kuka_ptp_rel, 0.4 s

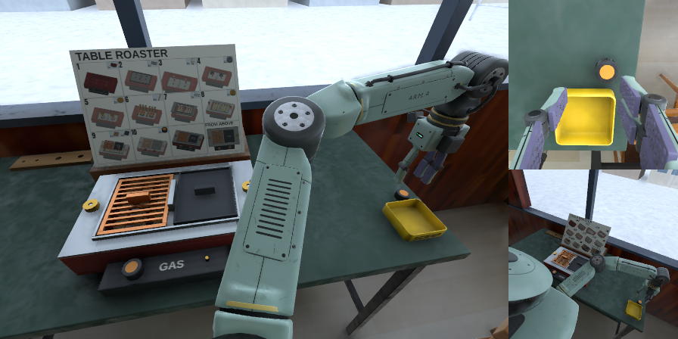R joints 16 110 88 70 -109 -99 93, 587 -479 95, -2 1 -100, -1 -100 -1, 56. Torso joints 539. Base. Camera 239 -15 477, 75 -13 -65, -17 -99 0

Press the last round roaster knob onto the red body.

PTP_REL {A1 3.16, A2 -1.31, A3 1.35, A4 -4.06, A5 1.28, A6 0.43, A7 1.28}
